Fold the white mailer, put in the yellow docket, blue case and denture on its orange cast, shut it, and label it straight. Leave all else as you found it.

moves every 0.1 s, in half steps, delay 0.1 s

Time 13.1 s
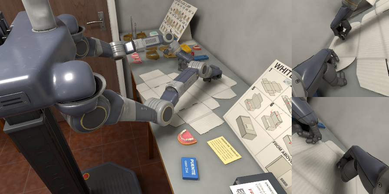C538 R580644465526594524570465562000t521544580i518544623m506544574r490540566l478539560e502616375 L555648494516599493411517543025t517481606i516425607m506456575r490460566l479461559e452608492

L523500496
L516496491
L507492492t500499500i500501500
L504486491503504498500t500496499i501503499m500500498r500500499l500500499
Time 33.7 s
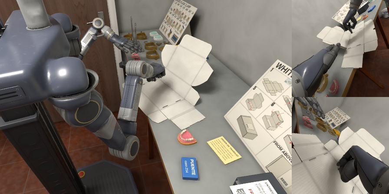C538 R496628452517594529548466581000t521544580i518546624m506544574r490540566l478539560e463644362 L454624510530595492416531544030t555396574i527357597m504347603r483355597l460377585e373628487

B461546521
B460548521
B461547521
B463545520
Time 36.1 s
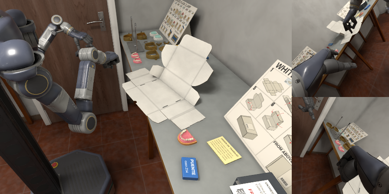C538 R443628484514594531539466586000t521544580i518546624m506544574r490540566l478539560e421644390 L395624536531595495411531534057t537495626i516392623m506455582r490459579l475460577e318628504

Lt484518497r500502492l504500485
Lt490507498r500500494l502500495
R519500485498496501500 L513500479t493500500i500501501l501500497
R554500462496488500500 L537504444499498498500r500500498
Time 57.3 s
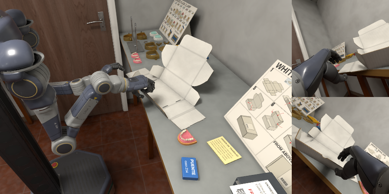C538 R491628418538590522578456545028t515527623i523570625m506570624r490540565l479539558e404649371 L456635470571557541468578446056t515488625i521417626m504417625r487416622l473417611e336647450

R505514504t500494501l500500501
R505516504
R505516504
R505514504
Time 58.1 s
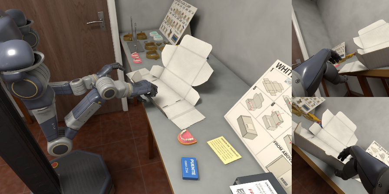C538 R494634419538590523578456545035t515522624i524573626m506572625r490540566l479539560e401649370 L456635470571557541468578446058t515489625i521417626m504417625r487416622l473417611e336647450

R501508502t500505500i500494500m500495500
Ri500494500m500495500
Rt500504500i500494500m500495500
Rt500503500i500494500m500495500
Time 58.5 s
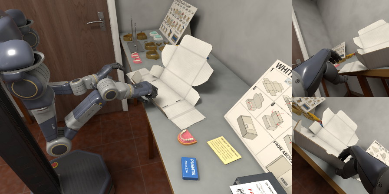C538 R494636420538590523578456545025t515526624i524566626m506567625r490540566l479539560e401649370 L456635470571557541468578446058t515489625i521417626m504417625r487416622l473417611e336647450

Rt500503500i500494500m500495500
Rt500504500i500494500m500495500
Rt500504500i500494500m500495500
Rt500504500i500494500m500494500
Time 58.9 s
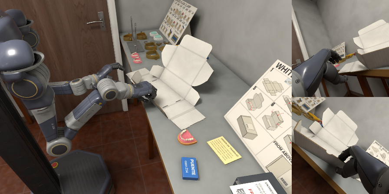C538 R494636420538590523578456545014t515530624i524558626m506560626r490540566l479539560e401649370 L456635470571557541468578446058t515489625i521417626m504417625r487416622l473417611e336647450

Rt500504500i500493499m500494499
Rt500504500i500494499m500494499
Rt500504500i500499499m500495500
Rt499504500i500501500
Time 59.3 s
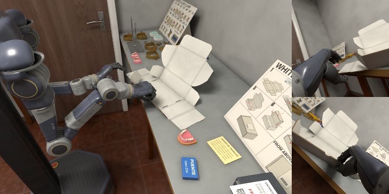C538 R494636420538590523578456545002t516535624i524552625m506553625r490540566l479539560e401649370 L456635470571557541468578446058t515489625i521417626m504417625r487416622l473417611e336647450

Rt500506498i499497499m500498499
Rt502520492i497489496m499492495r500500498l500501498
Rt504533483i495482492m498485490r500500497l501500497
Rt505536480i495481491m498483489r500500497l501500497
Ri494481490m498482489r500500497l501501497 L497500499499500498500
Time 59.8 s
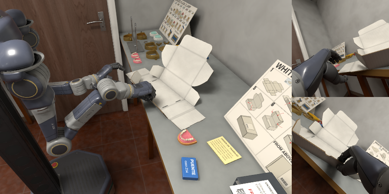C538 R494636420538590523578456545000t516539623i524551625m507551624r490540563l479539557e401649370 L456635470571557541468578446058t515489625i521417626m504417625r487416622l473417611e336647450

Rr500500497l501500498
Ri494481490r500500497l500500498
Rt505536480m498483489r500500497l500500498
hold
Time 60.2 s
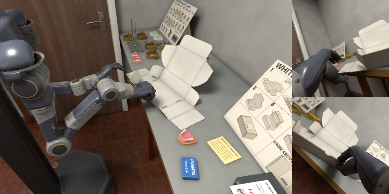C538 R494636420538590523578456545000t515539624i524550625m506550624r490540560l479540554e401649370 L456635470571557541469578445058t515489625i521417626m504417625r487416622l473417611e336647450

Rr500501497l500501498
hold
hold
Rr500501499l500501499
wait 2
R503488494510500506500r499501499
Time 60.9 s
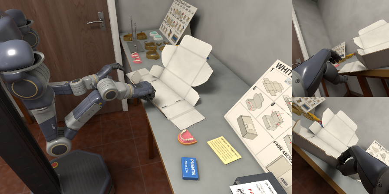C538 R494636420538590523578456545000t515539624i524550625m506550624r490542557l478542551e401649370 L456635470571557541469578445058t515489625i521417626m504417625r487416622l473417611e336647450

R506476487520500511500
R506470483523500512500
R506470483523500512500
R508472482524502514500
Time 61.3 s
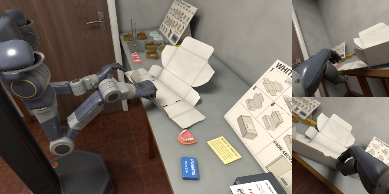C538 R496630417530588537581456538000t515539623i524550625m506551625r490542556l478542551e406649371 L456635470571557541469578445058t515489625i521417626m504417625r487416622l473417611e336647450

R510474481525500516500
R511476480524500514500
R510478481523500512500
R505486488516500507500
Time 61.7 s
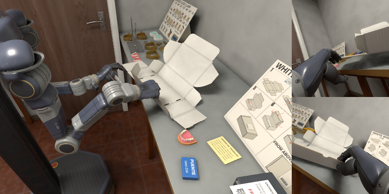C538 R498626414522584550586459531000t514539623i524549625m506551625r490542556l478542551e410649371 L456635470571557541469578445058t515489625i521417626m504417625r487416622l473417611e336647450

R500494496
hold
hold
R498500501501500502500
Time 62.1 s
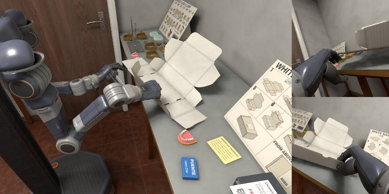C538 R498624413520582554586459530000t514539623i524549625m506552625r490542556l478542551e412649371 L456635470571557541469578445058t515489625i521417626m504417625r487416622l473417611e336647450

Rt507535480r500501500 L501498502
R497498499 L520498511e528510525
L539498524e563516582
L541500527e582510640
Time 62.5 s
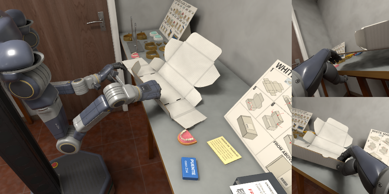C538 R498624413520582554587460530000t515539623i524549625m506552625r490543556l478542551e412649371 L459635472571557541469578445058t515489625i521417626m504417625r487416622l473417611e338648452

L536502526e577496626
L533500521
L538496522
L546496524m500499500
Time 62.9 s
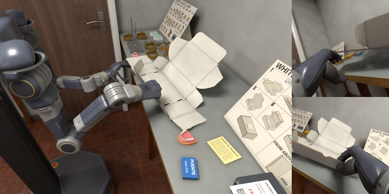C538 R498624413520582554587460530000t515539623i524550625m506551624r490543556l478542551e412649371 L469635478571557541469578445058t515489625i521417626m504417625r487416622l473417611e357647479

R494506506494500497500 L535498521
R491516517483500491500t507535481i493480490 L515498510
R487520521479498487500
R484522521476498486500
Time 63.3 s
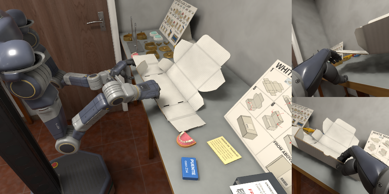C538 R497627416525586545584458534000t516539624i525551626m506550624r490543556l478542551e409649371 L474635481571557541469578445058t515489625i521417626m504416625r487416622l473417611e362646483

R485524518476500486500 Li501499500
R488524516479500487500t505536480i493479489m498485491
R490526515479500487500
R490528515479500487500
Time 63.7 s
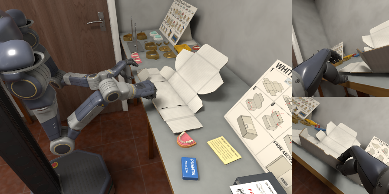C538 R495633419534589530580456541000t517538624i524551626m506549623r490543556l478542551e403650370 L474635481571557541469578445058t515489625i521416626m504416625r487416622l473417611e362646483

R492526509483498491500
R496518505491498496500
R500514504493500504500i493478488m498487492
R507512505492500514500
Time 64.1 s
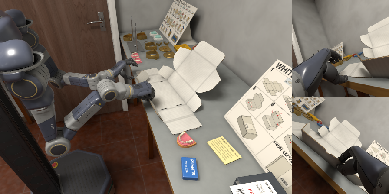C538 R494636420538590523577456545000t517538624i524551626m506549623r490543556l478542551e400650370 L473635481571557541469578445058t515489625i521416626m504416625r487416622l473417611e362646483

R511510507489500520500
R511510507489500520500
R509508508489498520500
R509510508487498521500
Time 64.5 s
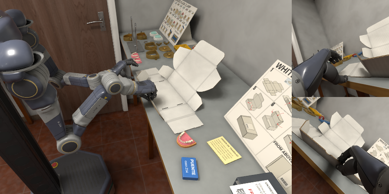C538 R496636420528595516582468547000t517537624i524550625m506548623r490543556l478542551e410649372 L474635481571557541469578445058t515489625i521416626m504416625r487416622l473417611e362646483

R509510508487500521500
R509512508490500522500
R509512508490498522500t504537480i493480489m498488493
R508512509487498521500
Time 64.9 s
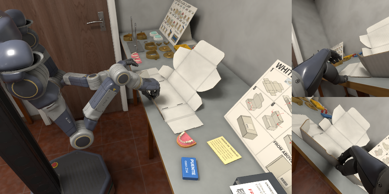C538 R498635421513599508586485549000t517537624i524550625m506548623r490543556l478542551e426645377 L473635481571557541469578445058t515489625i521416626m504416625r487416622l473417611e362646483

R508514509487498521500
R508514509489498520500
R506514510489498520500m498490493
R506514510489498520500t504538479i494482491m498487491
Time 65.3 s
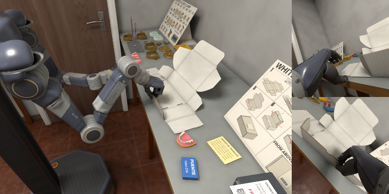C538 R500635422501600501587498550000t517537624i524550625m507547623r490543556l478542551e433642379 L474635481571557541469578445058t515489625i521416626m504416625r487416622l473417611e362646483

R503514510491498517500 L503494494504504502500
L510486485510510506500
L516482479514512508500
L518480478514512508500
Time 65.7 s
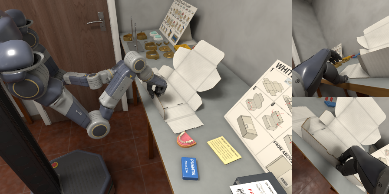C538 R501635423493600497586508550000t516537624i524550625m506547623r490543556l478542551e439638382 L476633478571557541463580452058t515489625i521416626m504416625r487416622l473417611e364645484

L512486484510508506500
hold
L498498501
hold
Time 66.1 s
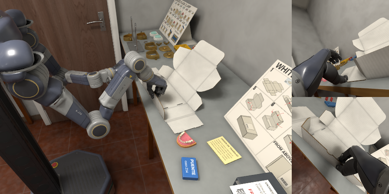C538 R501635423493600497586507550000t516537624i524550625m506547623r490543556l478542551e439638382 L477631476571557541459581457058t515489625i521416626m504416625r487416622l473417611e366644486

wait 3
L501500502
hold
hold
L479506500496496498500
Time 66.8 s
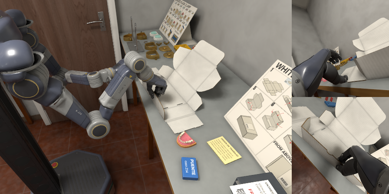C538 R501635423493600497586507550000t516537624i524550625m506547623r490543556l478542551e439638382 L477631476571557541459581457058t515489625i521416626m504416625r487416622l473417611e366644486

L459512501493494495500
R493512504502496496500 L449514499490492494500e450516469
R492512507504492491500 L451512498490492494500
R493512504503492489500 L455512498491492496500
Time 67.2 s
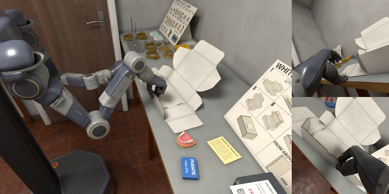C538 R501635423495600498586506551000t516537624i524550625m506547623r490543556l478542551e439639381 L470633476571557541464580452058t515489625i521416626m504416625r487416622l473417611e359647481

R496510505504492491500 L460512498493492495500e431514408
R496510505506490490500 L471508498495494496500e439508397
R495510503506490487500 L486502499497498499500e469502442
R494508506506490487500i494480489 Le494500485
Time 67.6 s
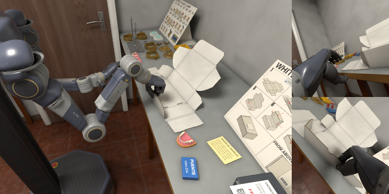C538 R501635424504600502583496555000t516537624i524551625m506547623r490543556l478542551e434641379 L462635475571557541469578446058t515489625i521416626m504416625r487416622l473417611e345649464

R495508507505490488500
R496508505505490488500
R497506502506490487500
R497502499509492488500
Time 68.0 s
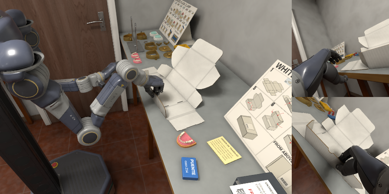C538 R500635425515599508578484561000t517538624i524551625m506547623r490543556l478542551e428645377 L462635475571557541469578445058t515489625i521416626m504416625r487416622l473417611e344649462

R499498498511492491500
R501490495514494497500t503536480
R503478489519498505500
R505472485522500510500
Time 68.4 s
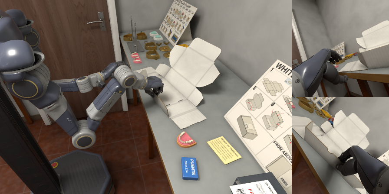C538 R501634425519597516574475562000t517538624i524551625m506547623r490543556l478542551e425646375 L462635475571557541469578445058t515489625i521416626m504416625r487416622l473417611e344649462

R508472482523500512500
R510474481523500512500
R510474481523500512500
R509476479524500514500
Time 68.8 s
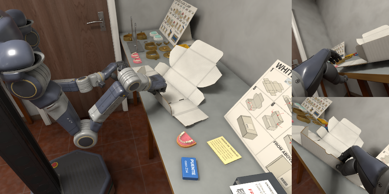C538 R503627421510594534577471557000t516538624i524551625m506548623r490543556l478542551e429644375 L462635475571557541469578445058t515489625i521416626m504416625r487416622l473417611e344649462

R509476479524500514500e519492489
R507482484518500511500
R502492492
R499498498
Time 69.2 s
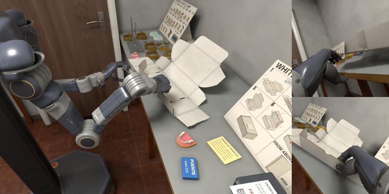C538 R505623418502588547579470553000t516538624i524551625m506548623r490543556l478542551e432643373 L462635475571557541469578445058t515489625i521416626m504416625r487416622l473417611e344649462

hold
R498500501503500501500
hold
R497498499
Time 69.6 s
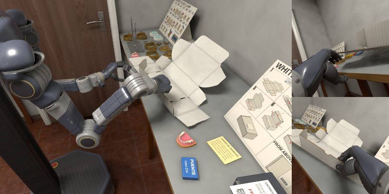C538 R505623418502588547579470553000t516538624i524551625m506548623r490543556l478542551e432643373 L462635475571557541469578445058t515489625i521416626m504416625r487416622l473417611e344649461

hold
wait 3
R501490495507500505500
R505480488518500511500
R507478484521500513500
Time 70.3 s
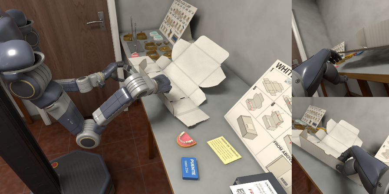C538 R505622418501587549580470553000t516538624i524551625m506548623r490543556l478542551e433643373 L462635475571557541469578445058t515489625i521416626m504416625r487416622l473417611e344649462

R507478484520500511500 L496500498
R503484489513500506500
L496498500
L497498502
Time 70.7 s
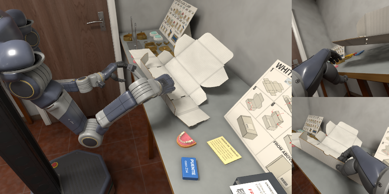C538 R506618415494580560582470549000t516538624i524551625m506549623r490543556l478542551e436641373 L462635475571557541469578445058t515489625i521416626m504416625r487416622l473417611e344649460

hold
hold
R498500501
L505500504
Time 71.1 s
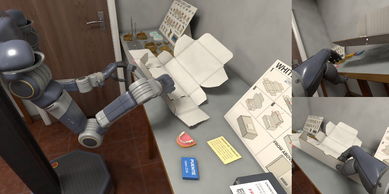C538 R506618415494580560582470549000t516538624i524551625m506549623r490543556l478542551e436641373 L462635475571557541469578445058t515489625i521416626m504416625r487416622l473417611e344649460

L516500512
L527500519
L533500521
L539498524
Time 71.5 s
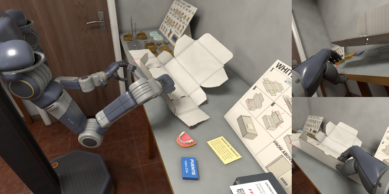C538 R506618415494580560582470549000t516538624i524551625m506549623r490543556l478542551e436641373 L465635477571557541469578445058t515489625i521416626m504416625r487416622l473417611e352648475

L548496528
Rt503535481i494479489m499485491 L553498532
R497500502499500498500 L549498529
R492510509490500494500 L529498518
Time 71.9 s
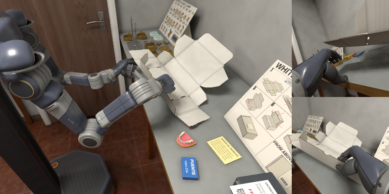C538 R506618415494580560582469549000t516538624i524550625m506548623r490543556l478542551e436641373 L476635483571557541469578445058t515489625i521416626m504416625r487416622l473417611e363645485

R487522517480500489500
R485528522473500485500
R485528522472500484500
R485528522473500485500 L498498501i499501500
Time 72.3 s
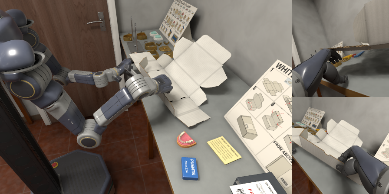C538 R505623418501588548580470553000t516538624i523551625m505548623r490543556l478542551e433643373 L480635486571557541469578445058t515489625i521416626m504416625r487416622l473417611e367644487

R485528522475500484500
R485528522475500484500
R485528522473500485500
R484532521473498485500
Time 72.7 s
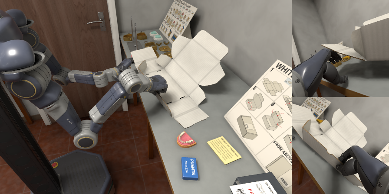C538 R502630422513595528576472559000t516538624i523551625m505548623r490543556l478542551e427645374 L480635486571557541469578445058t515489625i520417626m504416625r487416622l473417611e367644487

R486532520476498486500
R491526512482500489500 Li501499499
R495518507488500495500
R501516506491498508500
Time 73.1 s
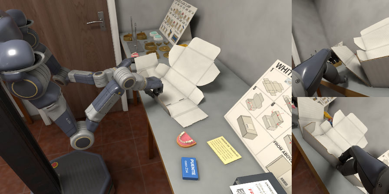C538 R501635425522597514574474563000t516538624i523551625m505547623r490543556l478542551e423646374 L480635486571557541469578445058t515489625i521417625m504416625r487416622l473417611e367644487

R508514509488498519500
R510514510487500521500
R510514510488500523500
R510514510486498524500 Li500500501
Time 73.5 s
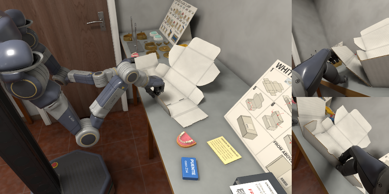C538 R502635426514599507575485564000t516537624i523550625m505547623r490543556l478542551e430643377 L480635486571557541469578445058t515489625i521416625m504416625r487416622l473417611e367643487

R510514510486498524500t505538479i495481490m499488491
R509514508488500523500
R508514509487500521500
R508514509487498521500
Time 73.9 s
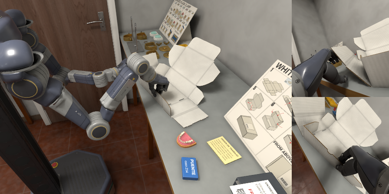C538 R504635427498600498576502565000t517537624i524550625m506547623r490543556l478542551e441637380 L480635486571557541469578445058t515489625i521416626m504416625r487416622l473417611e367644487

R506514510489498520500 L501498497
R502514508492500514500 L506492490506504503500
L511484482513510506500
R497512502499498503500 L514480476515512510500
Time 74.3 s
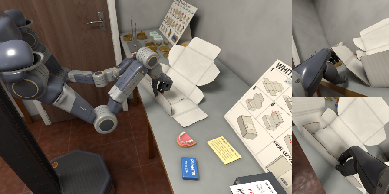C538 R505635428486598490575517564000t517536624i524549625m506546622r490543556l478542551e448632383 L481634484571557541466579448058t515489625i521416626m504416625r487416622l473417611e368643488

L515482478514510508500i500501500e521488516
L508490486509506504500
hold
hold
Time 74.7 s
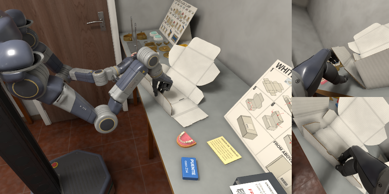C538 R505635428486598491575517564000t517536624i524549625m506546622r490543556l478542551e448632383 L483631480571557541460581457058t515489625i521417626m504416625r487416622l473417611e371641489

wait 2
Li500500499
L503500501
hold
Li500499500
